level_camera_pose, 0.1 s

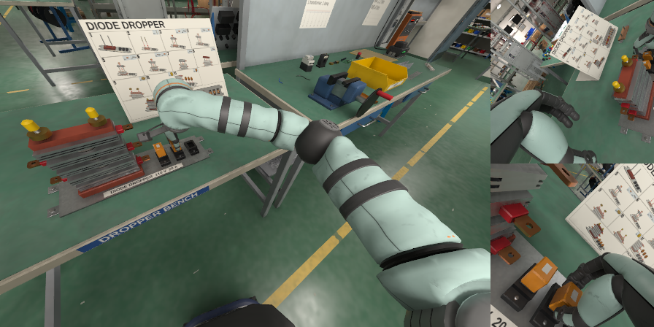R -178 351 362, -2 100 -1, -54 0 84, 22, tips 12 22 104, 20 56 106, 6 57 104. L -447 77 107, 0 100 0, 9 0 -100, 42, tips 13 -12 104, 20 -66 105, 5 -67 105. Base. Camera 397, 7 76 65, 100 -9 0
R455588340498600499446500584022t500500500i500500500m500500500 L388519277500600500509500400042t500500500i500500500m500500500 B500500500

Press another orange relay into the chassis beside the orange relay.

R455587340498600499446500584007t505532485i498481493m499485493 Li500499500m499500500
